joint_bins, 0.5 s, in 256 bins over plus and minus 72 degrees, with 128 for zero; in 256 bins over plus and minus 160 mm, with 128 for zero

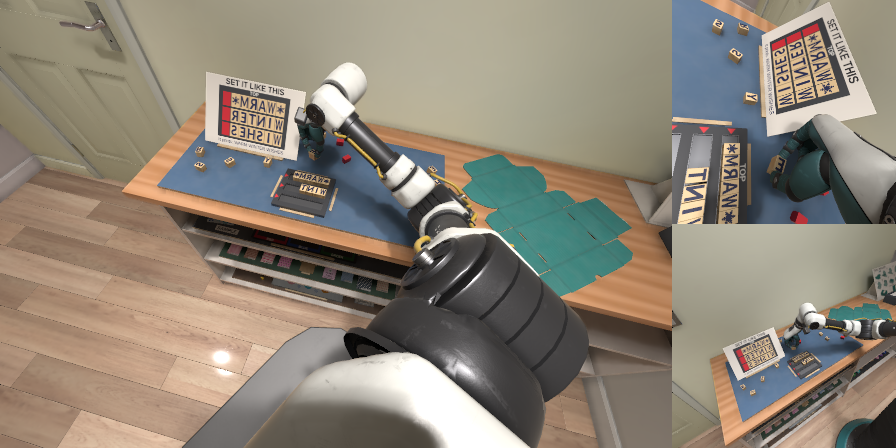R joints 21 49 104 45 -85 13, 496 -455 75, -12 -1 -99, 99 -5 -12, 9, tips 15 30 124, 15 63 125, 7 45 63, -10 42 57, -22 42 51. Torso joints 267. Base. Head -47 52. Camera 90 -60 567, 34 -45 -83, -73 -68 7

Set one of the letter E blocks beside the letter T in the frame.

130 83 142 52 96 172 0 128 128 128 128 128 128 128 128 128 128 129 127 128 128 128 128 128 128 128 128 128
